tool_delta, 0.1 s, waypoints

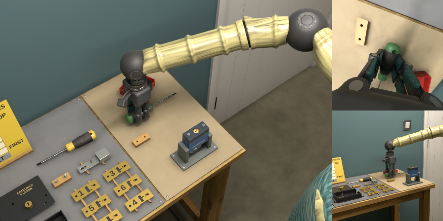R -94 1228 899, -1 100 0, -61 0 79, 32. Camera 1262, 0 80 59, 100 0 0

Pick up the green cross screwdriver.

R513476465500511500485
